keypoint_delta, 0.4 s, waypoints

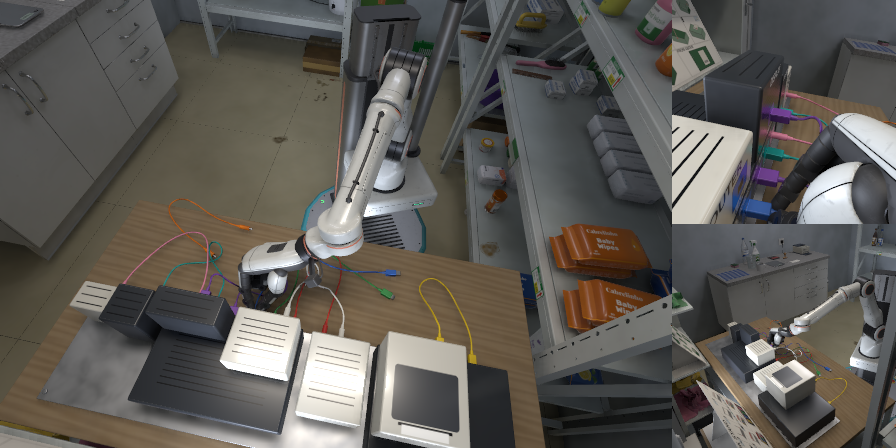R -147 762 286, -22 89 -41, -95 -10 30, 0, tips 19 57 176, 23 78 179, 9 64 89, -15 61 79, -31 60 72. Base. Camera 810, 5 82 57, 100 -5 0

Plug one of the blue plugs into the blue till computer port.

R501500499510501497489499504t503485501i499513499m499499510r500496513l501497508 B500500500
